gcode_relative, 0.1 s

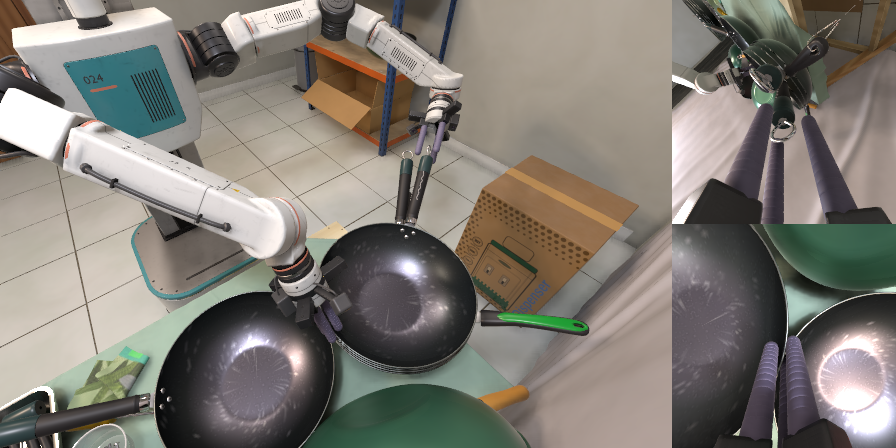R 810 88 118, 41 12 -90, 79 -54 29, 13. L 611 563 204, 51 -78 -35, 22 51 -83, 41. Camera 1013 -45 668, -55 40 -73, 61 80 -1

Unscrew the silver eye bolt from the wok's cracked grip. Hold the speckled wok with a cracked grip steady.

T1 G91 G1 X0.0 Y0.0 Z0.0 A0.0 B0.0 C0.0 S0.5
T2 G91 G1 X-0.3 Y0.0 Z0.1 A4.9 B-7.1 C-3.6 S41.1
